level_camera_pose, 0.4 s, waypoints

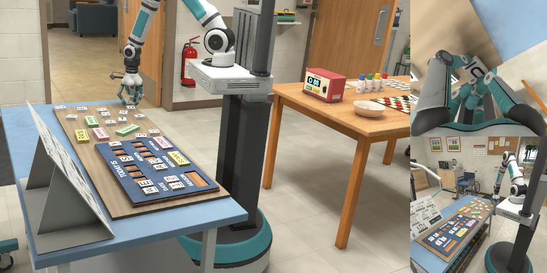R -318 653 2036, 0 100 0, 87 0 49, 36, tips 0 -36 146, -20 7 93, 11 17 148, -12 17 148, 13 4 122. Base. Camera 684, 3 37 93, 100 -7 0
R421663759500600500587500549036t500500500i500500500m500500500r500500500l500500500 B500500500

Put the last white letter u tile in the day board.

R421663759500600500587500549021t500510496m497493496r503491496l501501499
